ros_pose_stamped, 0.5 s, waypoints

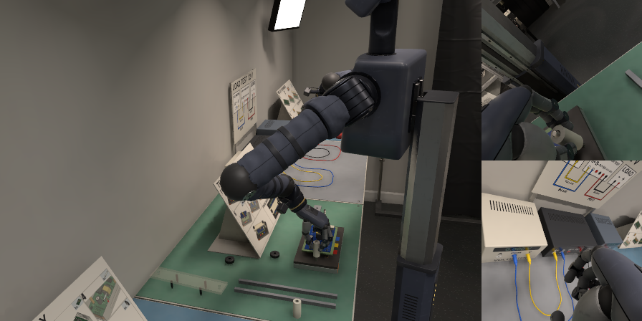R 410 -359 312, 1 0 -100, 88 -48 1, 24, tips 16 20 106, 16 74 107, 6 43 74, -10 40 66, -21 39 59. L 170 149 82, -3 -1 -100, 97 24 -3, 13, tips 16 -33 124, 24 -60 126, 7 -62 125, -10 -43 56, -22 -42 51. Base. Camera -251 1221 822, 50 -78 -36, -85 -53 -5
right_pose: {position: {x: 0.4103, y: -0.3594, z: 0.3123}, orientation: {x: 0.861, y: 0.509, z: 0.004, w: 0.001}}
right_gripper: {position: 0.0237}
right_thumb: {thumb_x: 0.0160, thumb_y: 0.0198, thumb_z: 0.1061}
right_index: {index_x: 0.0164, index_y: 0.0737, index_z: 0.1075}
right_middle: {middle_x: 0.0061, middle_y: 0.0433, middle_z: 0.0742}
right_ring: {ring_x: -0.0098, ring_y: 0.0401, ring_z: 0.0660}
right_little: {little_x: -0.0211, little_y: 0.0395, little_z: 0.0591}
left_pose: {position: {x: 0.1701, y: 0.1487, z: 0.0822}, orientation: {x: -0.615, y: -0.788, z: 0.010, w: 0.008}}
left_gripper: {position: 0.0135}
left_thumb: {thumb_x: 0.0162, thumb_y: -0.0326, thumb_z: 0.1245}
left_index: {index_x: 0.0241, index_y: -0.0602, index_z: 0.1257}
left_middle: {middle_x: 0.0066, middle_y: -0.0620, middle_z: 0.1247}
left_ring: {ring_x: -0.0101, ring_y: -0.0433, ring_z: 0.0558}
left_little: {little_x: -0.0219, little_y: -0.0416, little_z: 0.0508}
base: {forward: 0.0000, left: 0.0000, turn_left: 0.000}

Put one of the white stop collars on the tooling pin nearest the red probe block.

right_pose: {position: {x: 0.4100, y: -0.3591, z: 0.3123}, orientation: {x: 0.858, y: 0.513, z: 0.003, w: 0.001}}
right_gripper: {position: 0.0239}
right_thumb: {thumb_x: 0.0158, thumb_y: 0.0195, thumb_z: 0.1070}
right_index: {index_x: 0.0162, index_y: 0.0736, index_z: 0.1075}
right_middle: {middle_x: 0.0061, middle_y: 0.0433, middle_z: 0.0736}
right_ring: {ring_x: -0.0099, ring_y: 0.0401, ring_z: 0.0657}
right_little: {little_x: -0.0212, little_y: 0.0396, little_z: 0.0587}
left_pose: {position: {x: 0.1703, y: 0.1484, z: 0.0625}, orientation: {x: -0.616, y: -0.788, z: 0.010, w: 0.007}}
left_gripper: {position: 0.0009}
left_thumb: {thumb_x: 0.0178, thumb_y: -0.0445, thumb_z: 0.1208}
left_index: {index_x: 0.0230, index_y: -0.0530, index_z: 0.1234}
left_middle: {middle_x: 0.0060, middle_y: -0.0573, middle_z: 0.1232}
left_ring: {ring_x: -0.0102, ring_y: -0.0436, ring_z: 0.0556}
left_little: {little_x: -0.0212, little_y: -0.0407, little_z: 0.0514}
base: {forward: -0.0001, left: 0.0000, turn_left: 0.000}
